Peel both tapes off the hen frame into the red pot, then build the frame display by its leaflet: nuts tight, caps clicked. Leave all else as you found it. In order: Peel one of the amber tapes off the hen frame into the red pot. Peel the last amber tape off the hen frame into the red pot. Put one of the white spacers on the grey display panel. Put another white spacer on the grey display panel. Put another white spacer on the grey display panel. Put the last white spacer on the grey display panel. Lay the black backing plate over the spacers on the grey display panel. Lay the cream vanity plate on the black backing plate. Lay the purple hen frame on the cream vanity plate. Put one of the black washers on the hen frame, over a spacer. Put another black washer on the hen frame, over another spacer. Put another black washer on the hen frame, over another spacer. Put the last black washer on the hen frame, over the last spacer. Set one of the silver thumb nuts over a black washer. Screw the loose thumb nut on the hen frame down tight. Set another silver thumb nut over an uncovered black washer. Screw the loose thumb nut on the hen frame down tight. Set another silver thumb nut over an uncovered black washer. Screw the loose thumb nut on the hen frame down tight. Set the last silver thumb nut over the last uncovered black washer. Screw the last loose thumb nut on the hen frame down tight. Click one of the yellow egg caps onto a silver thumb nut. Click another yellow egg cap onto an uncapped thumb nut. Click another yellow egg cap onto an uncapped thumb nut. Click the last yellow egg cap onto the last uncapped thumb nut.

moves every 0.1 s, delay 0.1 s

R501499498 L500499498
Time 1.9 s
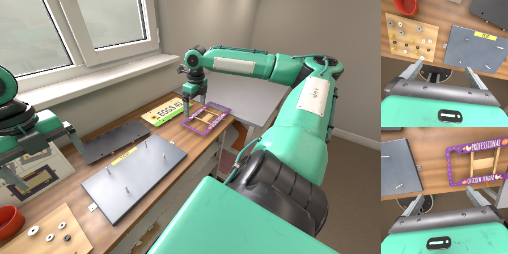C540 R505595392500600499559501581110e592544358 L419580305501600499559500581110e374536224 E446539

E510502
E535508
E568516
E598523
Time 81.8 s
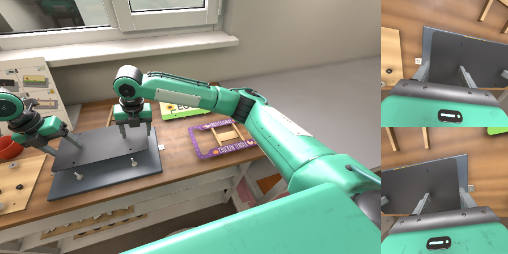C548 R450613337485599495595516528074e548585345 L395615321515599504595484528073e342564238 E484548

R500498488500500502500 L508499491
R503499479 L511499483501501498500
R503501479 L510500484
R501503485 L509503489
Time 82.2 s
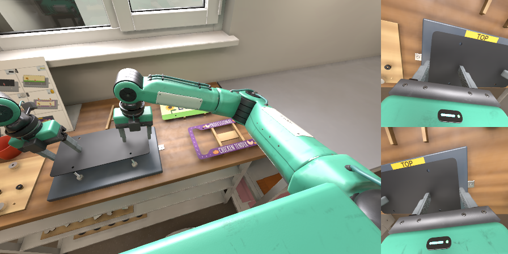C548 R451613332485599496595516528074e548586345 L397615317515599505595484528073e341564235 E484548

R499505491 L507506495
R498506495 L506505499
R497505497 L505504500
R497503497 L505503500
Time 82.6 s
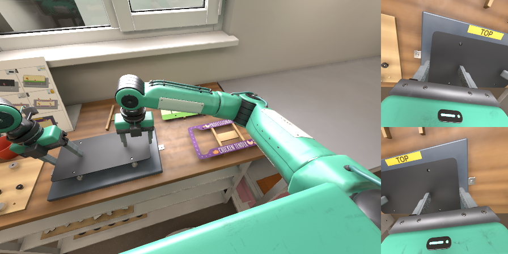C548 R452616330485599496595516528074e549589344 L397618315516599504595484528073e341565233 E484548

hold
hold
hold
R498505498 L506505500
R498511498 L506512501
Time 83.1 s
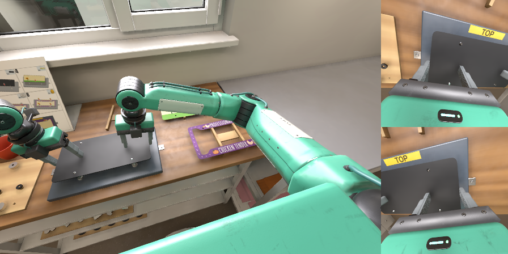C548 R452617330485599496595516528074e549589344 L397619315516599504595484528073e341565233 E484548

R497513497 L505514501
R497512497 L505512500e501501503
R497508497 L505508500
R497504497 L505504500
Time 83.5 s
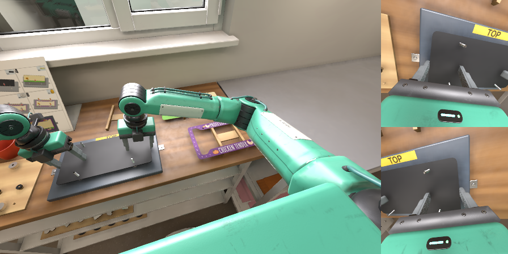C548 R452622330485599495595516528074e550592343 L397625315516599504595484528073e341566233 E484548

R497502497
hold
hold
hold
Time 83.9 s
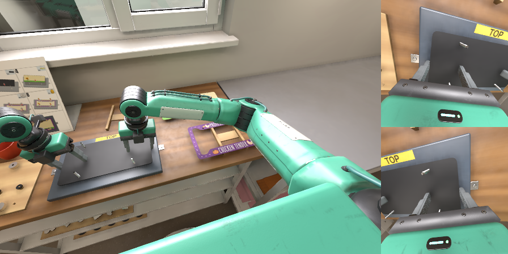C548 R452624330485599496595516528074e550593343 L397625315515599504595484528073e341566233 E484548

R497499497500500502518 L505500501500501498519
hold
R498499498
hold
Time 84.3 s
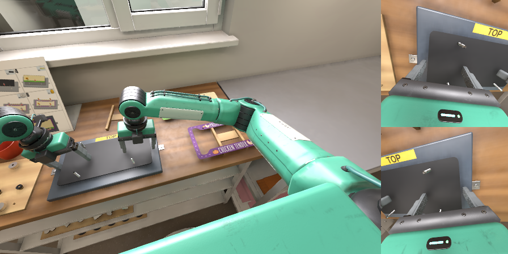C548 R451624329484599496594517528092e550593343 L398626315517599504595483527092e341566234 E484548

R501491499e501493503 L502493499
R501479499 L502480499
R503471501 L503471501
R507470505 L506469504
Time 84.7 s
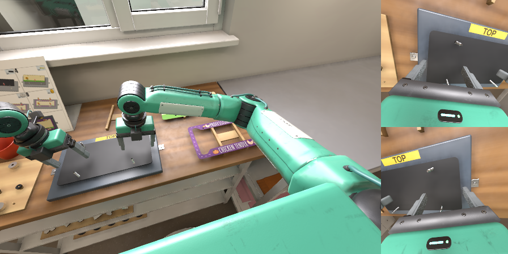C548 R451616329483598496594518528092e550588345 L399618315517598504595482527092e341564234 E484548

R516478514 L515476513
R527489525499501500500 L526489525
R535497533 L533497533
R538500535 L537499536e517500549
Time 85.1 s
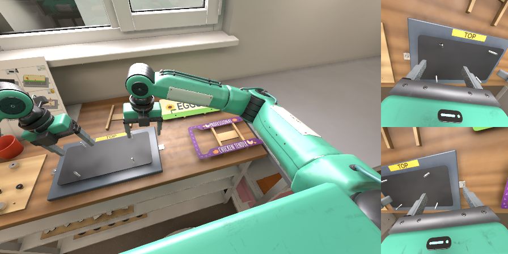C548 R461610340483598495595518527092e560585346 L408612325517598504595482527092e345564248 E484548

R538500535 L537498535
R538499535 L537498535501501501500
R538499535501501500500 L537499535
R537499535 L537499535
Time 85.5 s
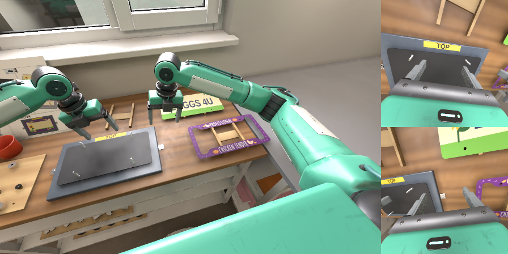C548 R478610356483598495595518527092e576584345 L424612341516599504595483526092e355564269 E484548

R537499534500501499500e527492496 L536499535
R538499535 L537499536500501500500
R538499534 L536499535
R538499535500501500500 L536499536e537499535
